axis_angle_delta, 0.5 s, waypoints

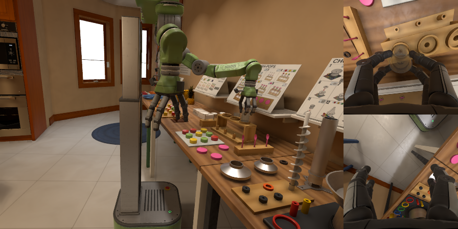R 67 -603 237, 0 0 -100, 71 70 0, 126, tips 18 -74 147, 18 74 147, -18 74 147, -18 -74 147. L 557 -159 176, 0 0 -100, -2 100 0, 34, tips 19 25 146, 18 -25 146, -18 -25 146, -18 25 146. Base. Camera 18 -1222 415, 9 97 -24, 100 -8 5

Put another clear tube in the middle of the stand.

right position: 0.0 0.0 0.0; index: 0.0 0.0 0.0; middle: 0.0 0.0 0.0
left position: 0.0 0.0 0.0; gripper: 4.8; thumb: 0.0 0.7 0.0; index: 0.0 -0.7 0.0; middle: 0.0 -0.8 0.0; ring: 0.0 0.8 0.0
base: 0.0 0.0 0.0
